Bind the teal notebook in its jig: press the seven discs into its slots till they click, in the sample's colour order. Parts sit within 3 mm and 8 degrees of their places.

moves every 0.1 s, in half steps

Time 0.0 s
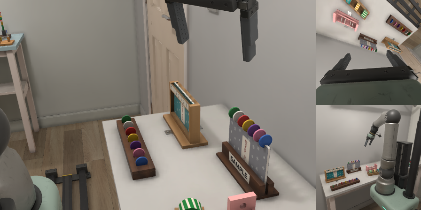C524 R520531376520593532428492569110e419465368

hold
B495500500
B483500500
B467500500
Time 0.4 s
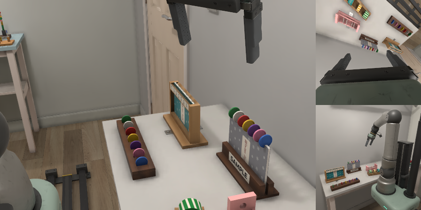C524 R521531372520593531428493569110e420465366

B454500500
B448500500
B448500500
B453500501
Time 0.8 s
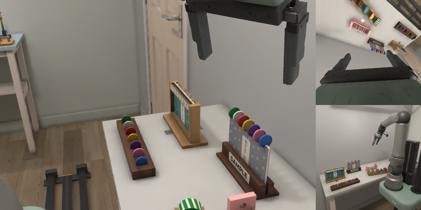C524 R526531350520593532428492569110e425465345

B464500501
B480500500
hold
hold
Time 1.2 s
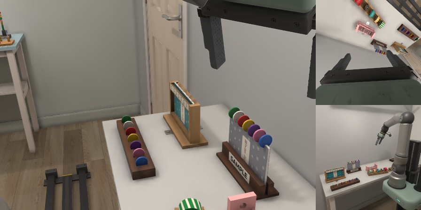C524 R528531343520593532428492568110e427465334

hold
hold
hold
R492502514497488503500
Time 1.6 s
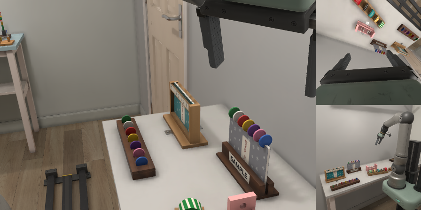C524 R528531343519593532427492568110e427465335

R483504531493474504500
R475508551490464504500
R466510565489456506500
R461510579489452506500
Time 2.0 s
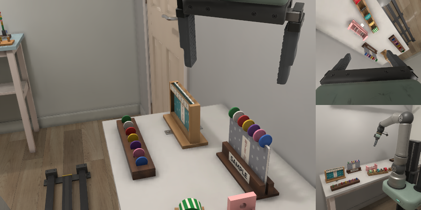C524 R521532356507596528410494544110e428465335

R456512589487452504500
R453514592486454503500
R456514592486454503500
R458514591487452501500
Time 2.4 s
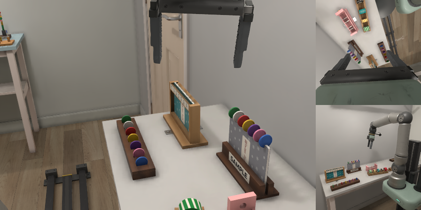C524 R512536376496598518401494510110e428465337

R458514591487452499500
R458514591487454499500
R461514591487454499500
R461516591487452496500
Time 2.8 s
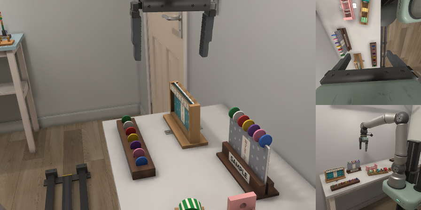C524 R503539396493600506404495474110e432465341

R459516589489452494500
R461516591490454493500
R462518589490454493500
R463518591489454492500
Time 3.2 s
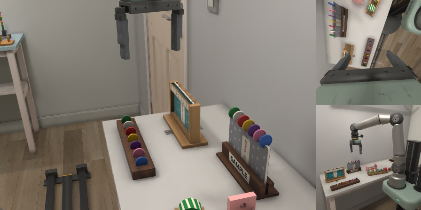C524 R494542416499600495419496442110e438466348

R463518591490454490500
R462520592493452490500
R462522592494452489500e530516549
R465524592494454489500e530518552
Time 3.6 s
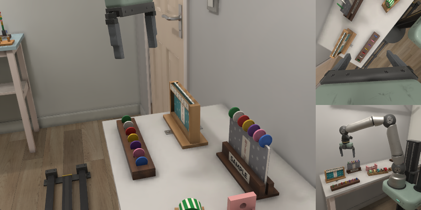C524 R486547436510599490445497417110e445469359

R468524592496454487500e524520558
R465526595497452486500e518522561
R465530592497452486500
R468536586499454487500
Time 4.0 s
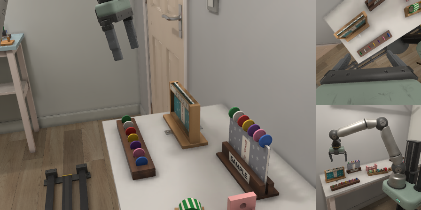C524 R478553457523597493478498403110e449474372

R470540581500454486500
R477540565501452484500
R486538545503454486500
R493528524503460489500
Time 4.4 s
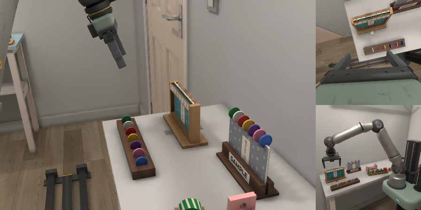C524 R474562469534594504512499401110e449478381

R499518510501470493500
R500508503503484497500
hold
R501498499500500500500
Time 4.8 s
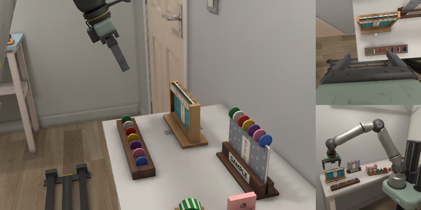C524 R474563470535593509523500403110e449477380

hold
hold
hold
R500518500500500500460
R499538501500500500460e510510513
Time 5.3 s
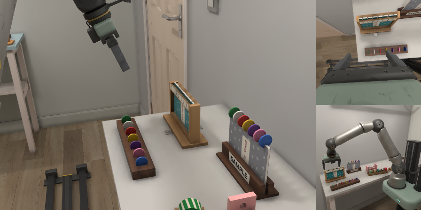C524 R474565470535593508523500403093e449478381

R499560504500500500460e513516521
R499578504500500500460e513522530
R497594506500500500463e513526538
R497598506e511530542
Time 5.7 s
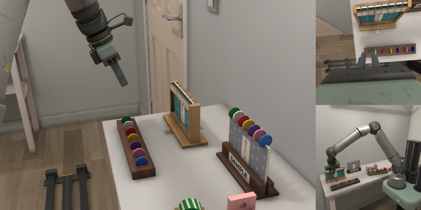C524 R473581471535593508523500403016e452482387

R497586503e507528538
R499566501e506524528
R500540500
R500522500
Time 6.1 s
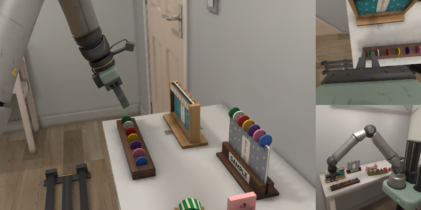C524 R473596472535593508523500403016e453488394

R500508500
hold
hold
hold
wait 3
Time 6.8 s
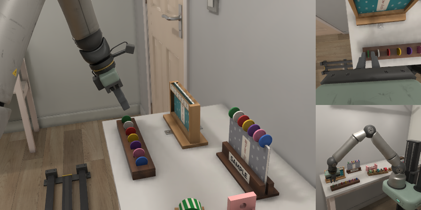C524 R473597472535593508523500403016e453488394

R500510500
R499518501
R499526501
R500530500501500499500
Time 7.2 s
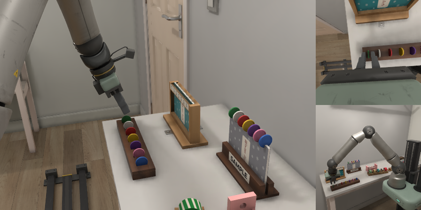C524 R473602472535593508523500403016e453489396

R500532500
R500528500
R500520500
R500514500
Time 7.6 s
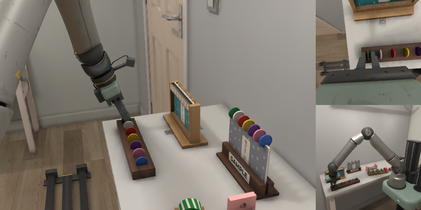C524 R473607472536593509523500403016e453492399

R500508500
hold
hold
R500500500500500500485
hold
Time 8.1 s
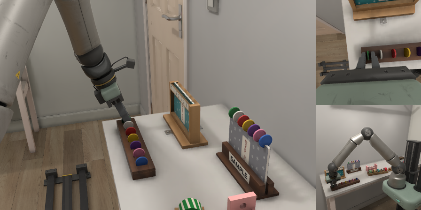C524 R473608472536593509523500403014e453492400

hold
hold
R500496500
R500488500
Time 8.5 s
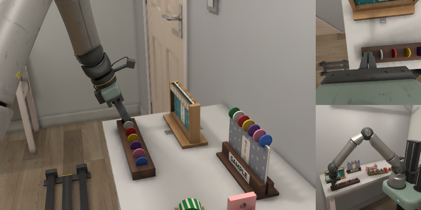C524 R473607472536593509523500403003e453492399

R501476501
R504464501
R513448504e510482476
R525428506e514480469
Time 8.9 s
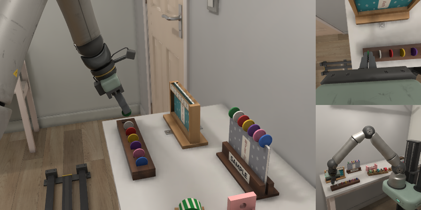C524 R474599472536593509523500403003e454489396

R540418511e514482469
R552418518
R568426522
R578436524500502500500
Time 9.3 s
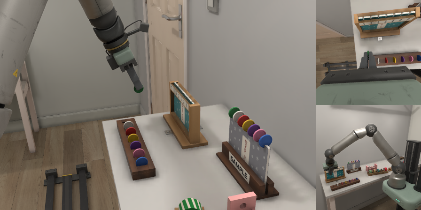C524 R486582476536593509523500403003e457486390

R585450525
R592470527
R586488524e541532518
R569502521e537532517
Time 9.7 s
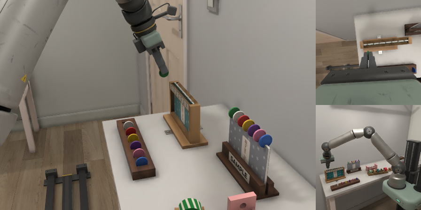C524 R505574481535593508522500402003e465492392

R550510513
R528510506
R514504503500502500500
hold
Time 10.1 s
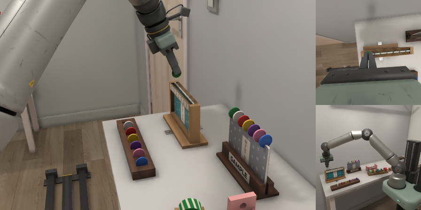C524 R512576483536593508521500402003e469495395

R499502501
hold
hold
hold
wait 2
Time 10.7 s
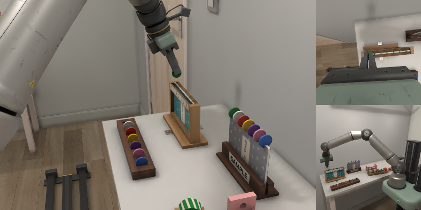C524 R512576483536593508521500402003e469496395

R497512500500498500500
R497522500500496500500
R497526500500496500500
R500524500
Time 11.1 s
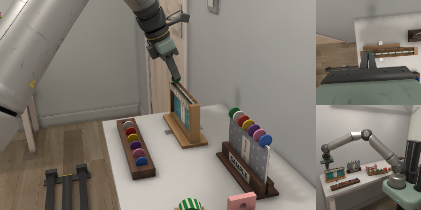C524 R512581483535593509524500403003e469496395

R500520500
R500516500
R499516499
R499518499
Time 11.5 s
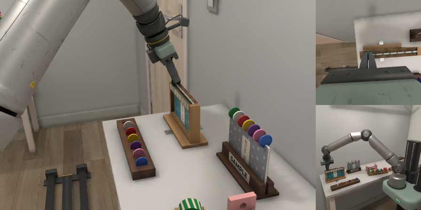C524 R511583483536593509524501403003e469497396

R500520500
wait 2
R500510500
R500502500
R500498500
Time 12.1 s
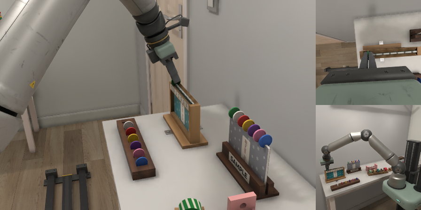C524 R511583483536593509524500403003e469497396

R500496500
hold
R500500500500500500513
R500502500
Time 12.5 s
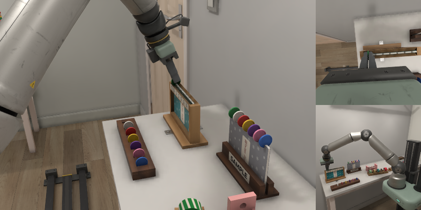C524 R511583483535593509524500403005e469497396

hold
hold
hold
R496494499
R489488497
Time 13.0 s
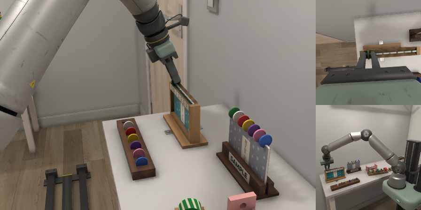C524 R511582483535593509524500403016e469497396

R479476496
R467472490
R449478477e479468476
R433494468e474464472
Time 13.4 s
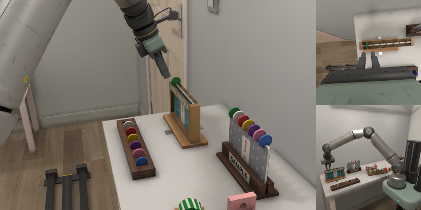C524 R502577479536593509524500403016e465491392

R428514459e469464472
R426530452e467468476
R431544451
R435552452
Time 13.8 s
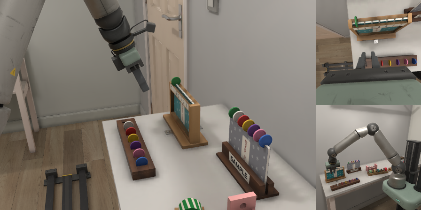C524 R486585469536593509524500403016e458484387

R442558459
R450562468
R465556479
R476544487499500501500
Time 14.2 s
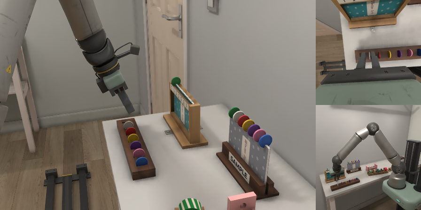C524 R477597463536593509524500403016e453484388

R487530493
R494518497
hold
R500502500
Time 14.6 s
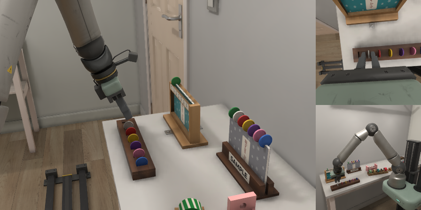C524 R475600462535593508524500403016e453485390

R500500500
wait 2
R500508500
R500518500e510508507
R500528500
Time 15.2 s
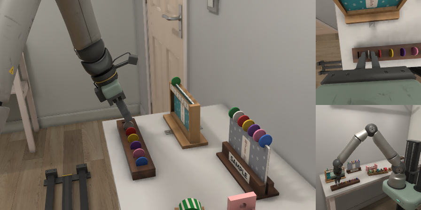C524 R475603462535593508524500403016e454486391

R500530497
R499524499
R500514500
hold
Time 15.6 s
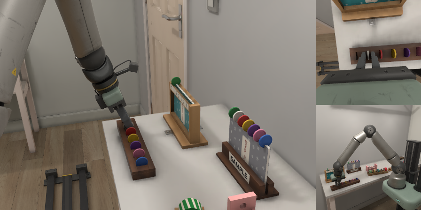C524 R475608462535593508524500403016e454488394

R500502500
R500500500500500500484
hold
hold
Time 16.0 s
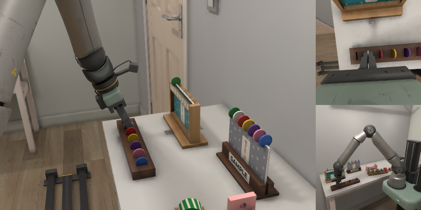C524 R475608462535593508524500403003e454488394

hold
hold
R500494500
R500484500
R503470500
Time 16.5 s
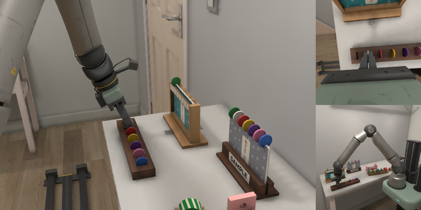C524 R475605462535593508524500403003e454487393

R508456503
R518438507
R530424513
R545418520
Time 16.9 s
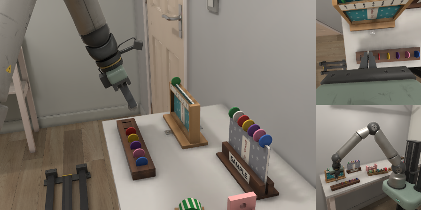C524 R480591464535593508524500403003e454483387

R558422527e524496479
R569434532
R579448537
R585466539
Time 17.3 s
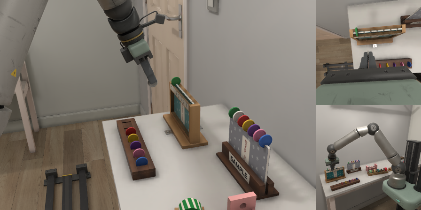C524 R496577472535593508524500403003e460484385

R588484537
R576500528
R557508520
R534510511
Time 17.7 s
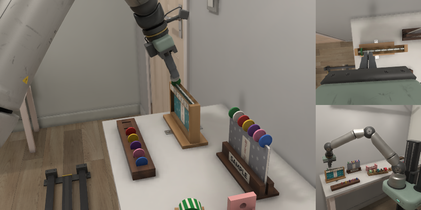C524 R511577477535593508524500403003e467491390

R520508506e517510503
Re513506499
R503502500
hold
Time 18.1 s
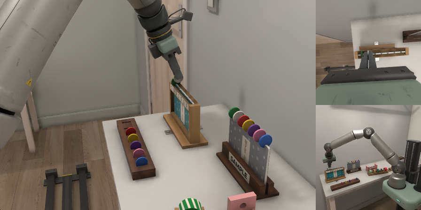C524 R513578477535593508524500403003e469493391

hold
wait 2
R500508500
R500516500
R500520500
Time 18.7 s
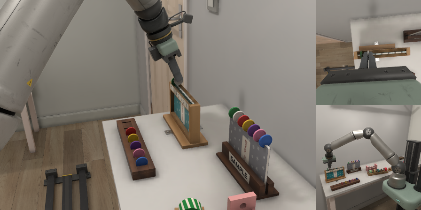C524 R513580477535593508524500403003e470493391

R500518500
R499518499
R497516500
R499516499
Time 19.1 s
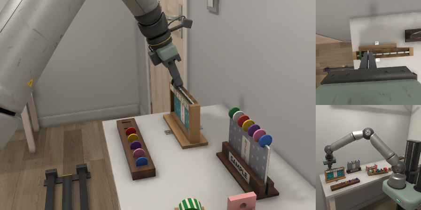C524 R513583477536593509524500403003e470494392

R499520499
R499522499
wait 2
R500512500
R500502500
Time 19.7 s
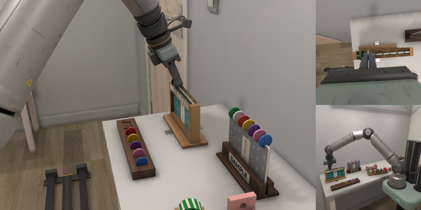C524 R513583477536593509524500403003e469494392

R500498500499500504500
R500496500
hold
R499500499500500500513
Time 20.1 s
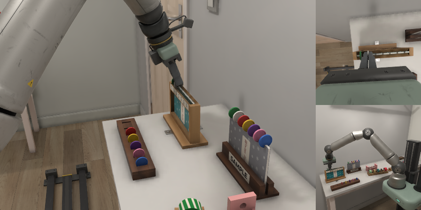C524 R513582478534593509524500403003e470494392

R499502499
hold
hold
hold
R494494500
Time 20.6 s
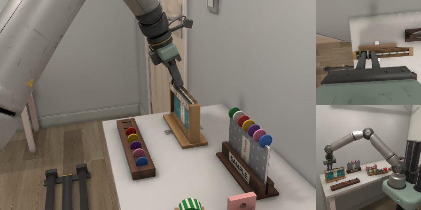C524 R513583477534594509524500403016e470494392

R489488497
R477476494
R467470490
R450478479
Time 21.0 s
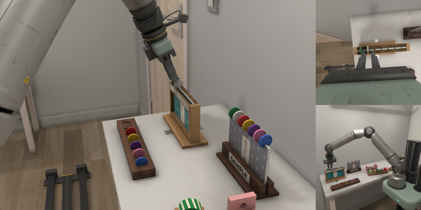C524 R508578476534594509524500403016e467490389

R436494462
R429512449
R431528442e469468469
R435542444e474476475
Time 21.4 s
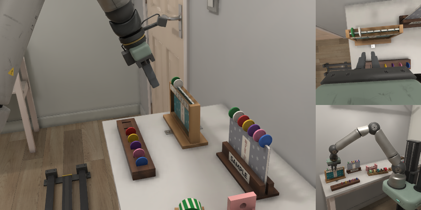C524 R493580466535593509524500403016e459482383

R439550445e476482484
R443558449
R452562458
R463556472
